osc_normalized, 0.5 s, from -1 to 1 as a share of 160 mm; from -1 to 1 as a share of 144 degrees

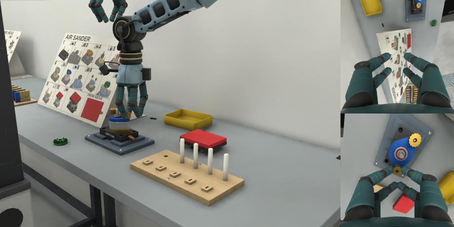R 265 -46 974, -1 -1 -100, 89 47 -2, 14, tips 19 -15 130, 19 15 131, -19 6 127, -19 -6 127. L 373 191 1213, 0 0 -100, -99 10 0, 26, tips 19 21 131, 19 -21 131, -19 -21 131, -19 21 131. Base. Camera -324 -785 1258, 67 68 -29, 71 -71 -1

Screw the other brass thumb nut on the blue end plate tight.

[-0.107, 0.033, -0.001, -0.001, 0.001, -0.399, 0.99, -0.001, -0.026, 0.016, 0.000, 0.048, 0.026, 0.000, 0.037, 0.019, 0.000, -0.038, 0.019, 0.000, -0.002, 0.000, 0.000, 0.000, 0.000, 0.53, 0.000, 0.000, 0.000, 0.000, 0.000, 0.000, 0.000, 0.000, 0.000, 0.000, 0.000, 0.000, 0.000, 0.000, 0.000]
